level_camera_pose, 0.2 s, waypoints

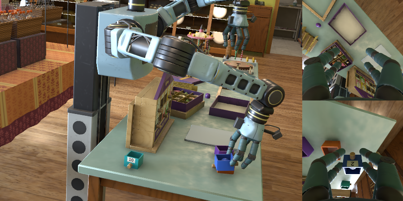R 304 508 1034, -26 97 -2, -1 -2 -100, 29, tips 19 -23 131, 19 22 131, -19 29 132, -19 -29 132. L 380 264 1620, 0 100 0, 44 0 -90, 54, tips 19 36 131, 19 -35 131, -19 -35 131, -19 36 131. Base. Camera 582, 3 32 95, 100 -9 0
R576627508474597498499498400029t500500500i500500500m500500500r500500500 L595566655500600500544500410054t500500500i500500500m500500500r500500500 B500500500

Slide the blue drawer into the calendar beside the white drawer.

R566621523475597500493498400030i500501500m500487498r500513498 L595566655501600500544500410054m500499500
